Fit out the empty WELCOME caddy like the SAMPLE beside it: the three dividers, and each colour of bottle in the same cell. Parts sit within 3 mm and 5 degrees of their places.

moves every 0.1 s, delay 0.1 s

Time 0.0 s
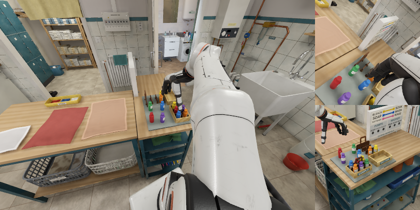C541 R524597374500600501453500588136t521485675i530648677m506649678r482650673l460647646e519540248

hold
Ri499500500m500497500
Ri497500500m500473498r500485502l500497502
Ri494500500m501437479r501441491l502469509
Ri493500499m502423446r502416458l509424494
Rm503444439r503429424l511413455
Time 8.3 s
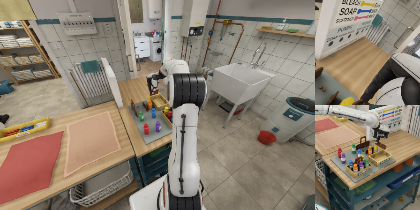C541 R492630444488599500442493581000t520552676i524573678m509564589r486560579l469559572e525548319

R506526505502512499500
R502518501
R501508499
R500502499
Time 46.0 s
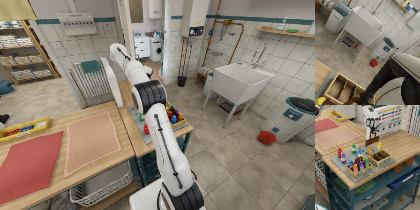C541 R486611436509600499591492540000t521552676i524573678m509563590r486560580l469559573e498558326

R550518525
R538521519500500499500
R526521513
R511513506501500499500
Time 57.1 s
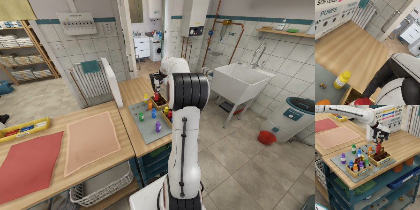C541 R501629443501600501453500588007t522546676i523584678m510564589r485561580l469559572e524545314

R501522498
R500521499
R500515499
R501508499
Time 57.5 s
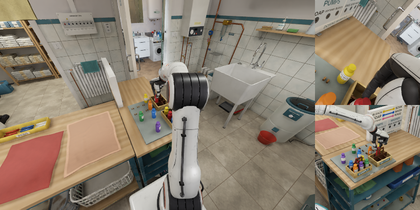C541 R501639442501600502453499588007t522546676i523584678m510564589r485561580l469559572e524546315

R501504499
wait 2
R500500498t501510498i501490497
R500501498t500503499i500497499
Rt500499500i500501500
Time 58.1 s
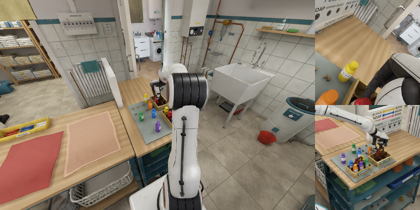C541 R501641442501600503453498588007t522546676i523584678m510564589r485561580l469559572e524546316

R500500499t500499500i500501500
Rt500498500i500502500
R500497499t500498500i500502500
R501487499t500494500i499507500m500499502r500499502l500499502
R500477495500499500500t500492500i499510500m500500503r500498506
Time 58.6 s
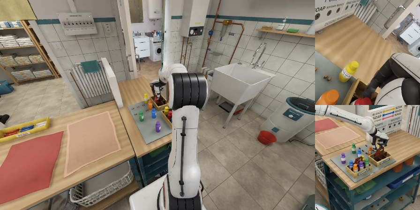C541 R501641442501600502453498588011t522543676i522587678m510564589r485561580l469559572e524546316

R498471480500494500500t500495500m499498510r500498505l501497507
R496474463499490500500t500497500m499499506r500498510l501498505
R495486451499487500500m499499510l502497505
R494499444498485501500m500500507r500499507l501498504
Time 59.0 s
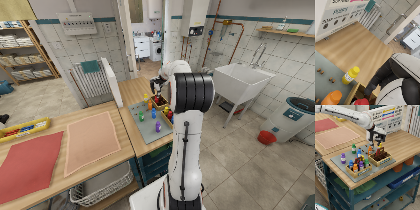C541 R500630432501600503444498583022t521536676i521597678m509562597r486558589l469556578e525540303

R494508445498485501500m500500507l501499504
R494510451498487501500
R495509462497490501500l501501502
R497507474497493500500m500500501l500501502
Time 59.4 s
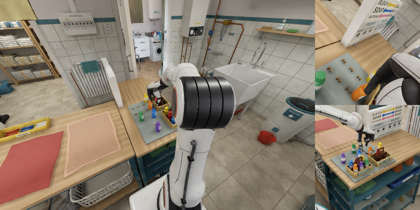C541 R498633412500600503430498571022t521536676i522598678m509561604r486557593l470554583e526537292

R499504487
hold
R500500499
hold
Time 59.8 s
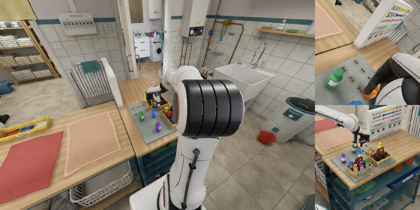C541 R497635405500600500426500567022t521536676i522598678m509561605r486557594l469555584e526537289

hold
hold
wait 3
R501507499t500503501i500495500
R501515499
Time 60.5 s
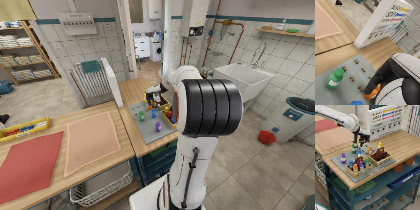C541 R497635405500600500426500567022t521536676i522598678m509561605r486557594l469555584e526537289

R500517499t500504500i500495500
R500513499t500505500i500495500
R500508499t500505500i500495500
R500504499t500504500i500495500
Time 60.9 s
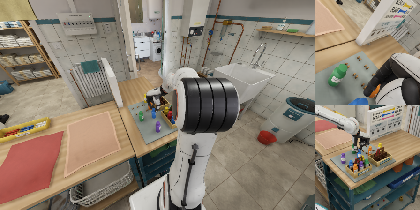C541 R497642405500600500426500567014t522541677i522591678m509561605r486557594l469555584e526537292

Rt499505500i500494500
Rt499505500i500494500
Rt500505500i500497500
Rt501505498i501494498r500500499l501500499
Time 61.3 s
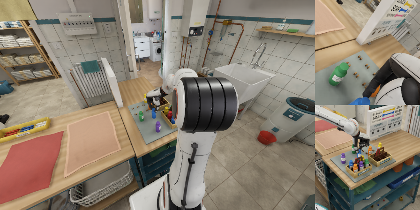C541 R497643405500600500426500567008t521545677i522587679m509561605r486557594l469555584e526537292

Rt502510496i502489496m500500496r500500496l501501497
Rt502515495i503484494l501501496
Ri502486495m500500495r500500496l501501496
R501497500500499500500m500500495r500500496l501501496
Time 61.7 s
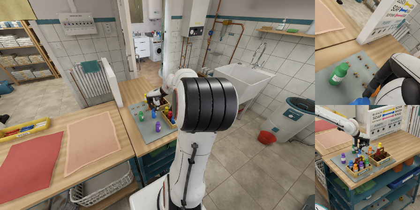C541 R497643405500600500426500567006t521545676i523584678m509562602r486557590l470556581e526537292

R501488501r500501496
R503478505500498500500m500500496r500501496l500501497
R508468518500493501500m500500496r500501496l500501497
R514466533500488501500
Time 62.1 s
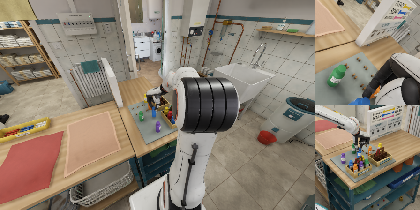C541 R497638406500600500424500565007t521545676i522584678m509562597r486558586l470557577e526537292

R518473544500484500500m500500496r500501496l500501497
R519483547499482500500m500500496l500501497
R516493540499485500500
R512501529500489501500m500501497r499502498
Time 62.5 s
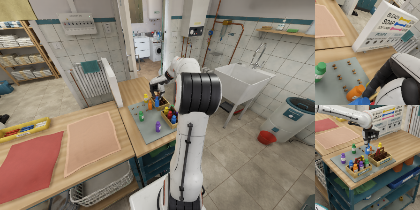C541 R505626425500600500410500544007t521545676i522584678m509562592r486559581l469559573e529546316

R507503516501494501500
R503503506501498500500
hold
R500499498
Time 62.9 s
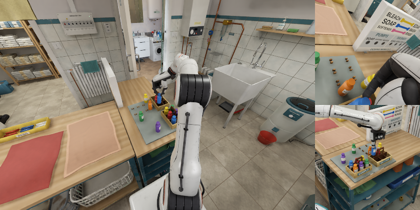C541 R507627431500600500407500537007t521545676i522585678m510563590r486560580l469559572e531550322

hold
hold
R500507498501500499500
R501515497502500499500
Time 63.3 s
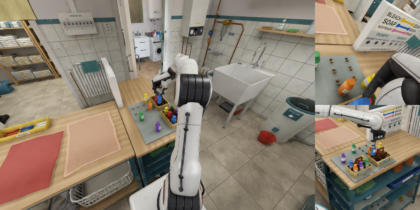C541 R507627431500600500407500537007t521545676i522585678m510563590r485560580l469559572e531550322

R501521497
R501523498
R500521499
R500514499
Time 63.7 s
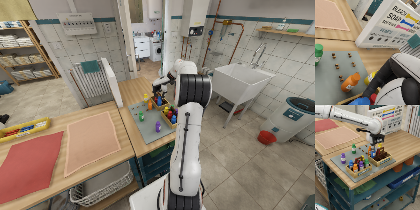C541 R508636431501600502407500537007t521545676i522585678m510563590r485560580l469559572e531550322

R500509498
R500505498
R500501499
hold
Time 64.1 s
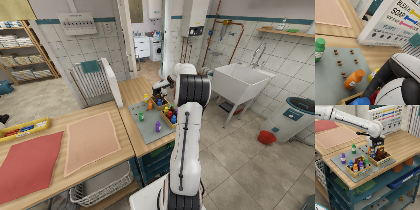C541 R508641431501600502407500537007t521545676i522585678m510563590r485560580l469559572e531551323

hold
hold
R500500499t501508498i501493498
Rt500501500i500499500
Rt500499500i500501500
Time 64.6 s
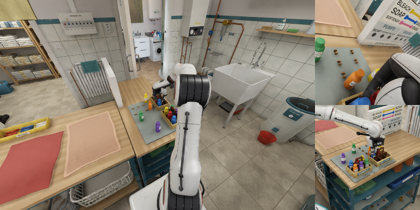C541 R508641431501600502407500537008t521545676i522585678m510563590r485560580l469559572e531551323

Rt500498500i500501500
Rt500498500i500502500
R500497498t500497500i499503500
R500487497t500492500i499510500m500501504r500500504l501498503
R500477492500499500500t500493500m500499506r500498505l501496505
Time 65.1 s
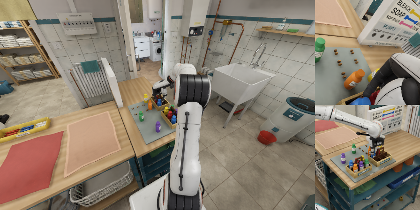C541 R508640431501600502407500537015t521540677i522590678m510563590r486560581l469559573e531550322

R499477472500495500500m499499511r501496506l500499506
R498484451500492500500t500499500m499499509r500498507l500499504
R498491440499490500500m499501506r500499506
R497496436498489500500m500500503r500501505l501500502
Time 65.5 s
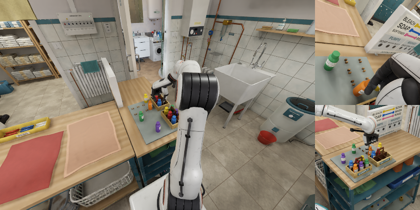C541 R507632413501600503404500527023t521536677i521598678m509562601r486557589l469556579e530542308

R497501436498489500500m500500503r500500503l501500502
R497502435498489500500m500500503r500500503l501500502
R497503439497490501500m500500503l500500502
R497504445497490501500l500500503
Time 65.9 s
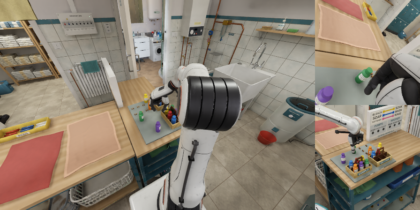C541 R506633389500600503401500513023t521536677i521598678m509562604r486557593l470556581e528537293

R498504457497492500500
R499502471497495500500
R500502485l501499501
R500501495498499500500
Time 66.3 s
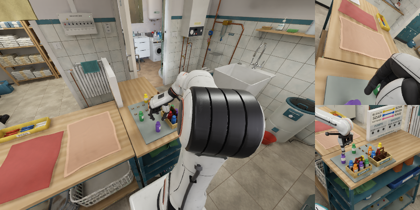C541 R506635372500600501400500503022t521536677i521598678m509562605r486557594l469556584e527536280

hold
hold
R500507500t500503500i500497500
R500514500t500505500i500494500
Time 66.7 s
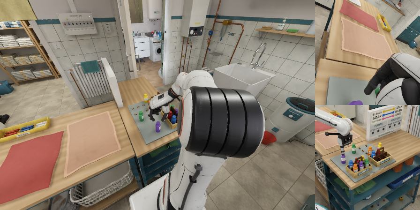C541 R505636372500600500400500503022t521536677i521597678m509562605r486557594l470555584e527536281

R500517499
R500513499t500504500i500494500
R500509499t500504500i500494500
R501504500t500504500i500494500
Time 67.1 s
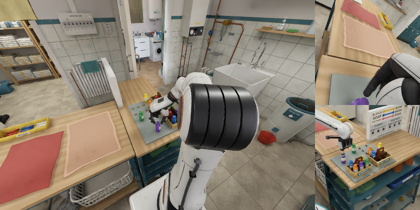C541 R505642372500600499400500503014t521541677i522591678m509562605r486557594l470555585e527536283

Rt500504500i500494500
Rt500504500i501494500
Rt500501500i500496499
Rt501507498i502492497m500500497r500501498l500501498
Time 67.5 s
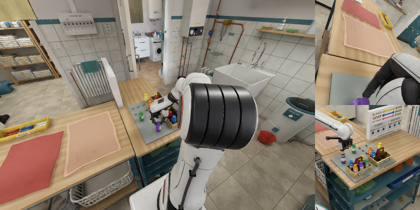C541 R506643372500600500400500503008t521544677i522586679m509562605r486557594l470555585e527536284

Rt501513496i502487495m500499495r500500496l501500496
R500498499t501516495i502486495r500500496l501501496
R500489499i502486496m500500495r500500496l501501496
R501478501m500500495r500500496l501501496
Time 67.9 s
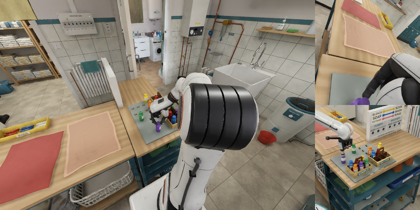C541 R506642372500600500400500503006t521545676i522584678m509561601r486557590l470556581e527536283

R505464506500502500500t502515496r500500496
R511455512499505500500i502485495m500500496r500501496l500501497
R520453521499509500500m500500496r500501496l500500497
R526460530500513500500m500500496r499501496l500501497
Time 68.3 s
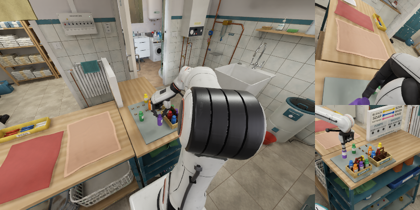C541 R509625376500600500400500508006t521546676i522584678m509562596r486557585l470557576e527535280

R528469538500516499500m500500496r499501496l500501497
R528475543499518499500
R525482547500519499500m500501497r500502498l500501498
R521487551501520499500
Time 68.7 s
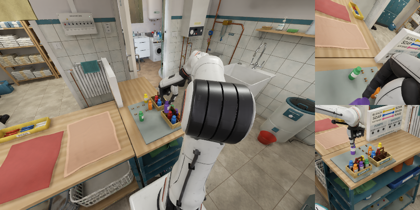C541 R521612393500600499406500533006t521546676i522584678m509562591r486558581l469559573e529536287

R513492552501521499500m500502498r500502499l500501499
R507497554501522499500
R499502554502521499500
R493506554503521499500
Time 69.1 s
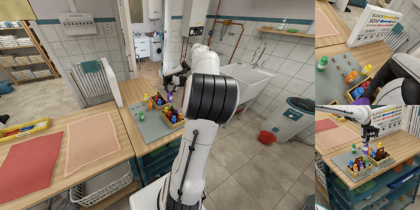C541 R526609416500600497421502561007t521546676i522584678m509564589r486560580l469560572e532539300

R487511553503520499500
R482516551503519499500
R479523545503517499500
R478528538503515500500
